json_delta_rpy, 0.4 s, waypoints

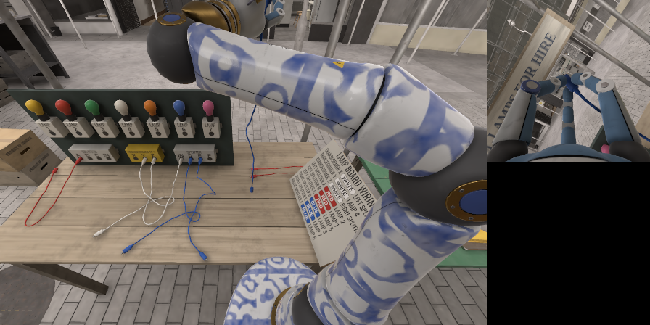R 495 106 745, 85 -50 16, 15 -7 -99, 12, tips 0 -12 145, 13 5 146, -15 7 146. Base. Head 0 46. Camera 21 151 775, 70 0 -72, 0 -100 0

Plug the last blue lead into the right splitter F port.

{"arm": {"position": {"x": 0.0, "y": -0.3, "z": 0.1}, "grip": 0.00, "thumb": {"thumb_x": 0.0, "thumb_y": 0.8, "thumb_z": -0.1}, "index": {"index_x": -4.5, "index_y": -0.6, "index_z": -1.3}, "middle": {"middle_x": 4.4, "middle_y": -1.1, "middle_z": -1.5}}, "base": {"forward": -4.7, "left": 27.0, "turn_left": 0.0}}
